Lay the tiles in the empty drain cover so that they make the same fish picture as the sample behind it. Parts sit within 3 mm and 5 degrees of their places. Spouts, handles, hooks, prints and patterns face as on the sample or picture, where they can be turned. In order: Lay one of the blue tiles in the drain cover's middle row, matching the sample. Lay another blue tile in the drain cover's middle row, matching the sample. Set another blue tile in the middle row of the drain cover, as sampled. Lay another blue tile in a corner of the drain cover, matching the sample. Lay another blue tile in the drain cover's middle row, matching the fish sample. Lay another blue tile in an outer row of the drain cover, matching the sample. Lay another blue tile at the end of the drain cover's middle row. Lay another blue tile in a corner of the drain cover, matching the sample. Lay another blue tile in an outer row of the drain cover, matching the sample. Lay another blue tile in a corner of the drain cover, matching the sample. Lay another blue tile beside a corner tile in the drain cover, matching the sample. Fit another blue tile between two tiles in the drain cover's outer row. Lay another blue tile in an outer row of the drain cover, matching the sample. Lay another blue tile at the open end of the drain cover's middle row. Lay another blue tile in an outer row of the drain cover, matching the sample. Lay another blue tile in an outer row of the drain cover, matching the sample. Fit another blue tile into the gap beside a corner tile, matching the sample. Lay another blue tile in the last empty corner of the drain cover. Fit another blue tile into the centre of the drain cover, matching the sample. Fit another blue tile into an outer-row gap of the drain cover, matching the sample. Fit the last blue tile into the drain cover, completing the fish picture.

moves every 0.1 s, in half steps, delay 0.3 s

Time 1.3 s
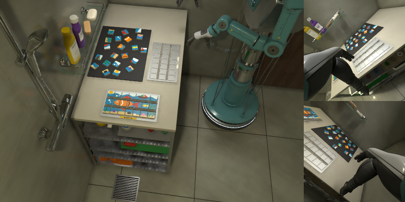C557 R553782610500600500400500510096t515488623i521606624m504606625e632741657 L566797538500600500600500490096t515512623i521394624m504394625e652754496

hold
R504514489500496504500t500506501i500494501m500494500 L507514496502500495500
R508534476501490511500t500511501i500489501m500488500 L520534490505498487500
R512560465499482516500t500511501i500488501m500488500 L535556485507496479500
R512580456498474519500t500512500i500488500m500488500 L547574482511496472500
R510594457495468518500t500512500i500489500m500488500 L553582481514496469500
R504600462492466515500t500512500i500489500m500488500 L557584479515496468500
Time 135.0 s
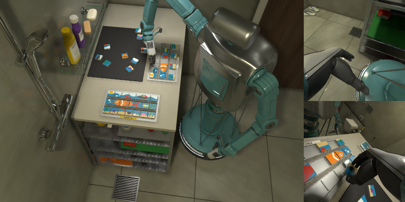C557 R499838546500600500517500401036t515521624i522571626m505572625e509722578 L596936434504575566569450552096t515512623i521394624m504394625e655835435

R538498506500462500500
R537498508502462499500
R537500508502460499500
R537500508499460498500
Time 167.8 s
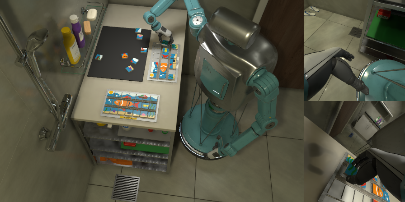C557 R521840587500600500598500479035t514521625i521571626m504572626e548755616 L596936434504575566569450552096t515512623i521394624m504394625e655835435

hold
hold
hold
R500512500
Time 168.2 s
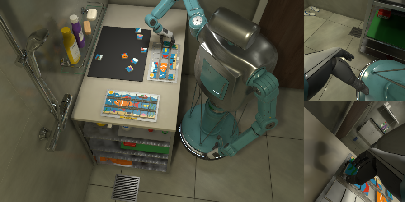C557 R522843588500600500599500488035t514521625i521571626m504572626e547756615 L596936434504575566569450552096t515512623i521394624m504394625e655835435

R499522503500502500500
R499526503
R500522500
R500512500
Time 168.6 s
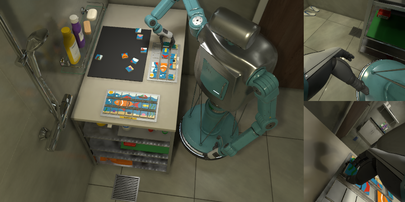C557 R522845588500600500599500488035t514521625i521571626m504572626e547756615 L596936434504575566569450552096t515512623i521394624m504394625e655835435

R500504500
hold
hold
Rt501506499i500496499m500498499
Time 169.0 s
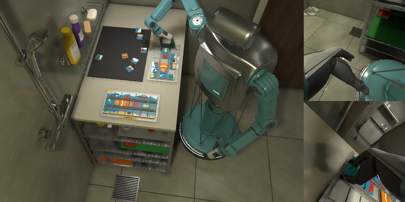C557 R522848588500600500599500487035t514521625i521571626m504572625e544757615 L596936434504575566569450552096t515512623i521394624m504394625e655835435

R500504500t500501500i500500501m500500501
Rt500499500i500501500m500501500
R500498500t500499500i500502500m500502500
R498480501t500498500i500502499m500503500
R497462499501502502500t500497500i500503500m500504500
R493454495500514500500t500497500i500503500m500504500
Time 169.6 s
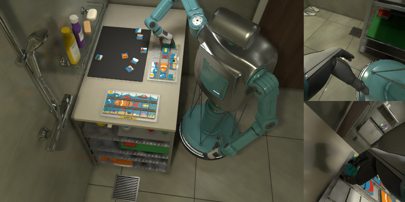C557 R522848588501600500599499487037t514519625i521572626m504572625e544757615 L596936434504575566569450552096t515512623i521394624m504394625e655835435

R483460488500528500500i500503500m500502500
R472472483500536500500t501500500e505508502
R465484479500538500500
R462492476500538500500
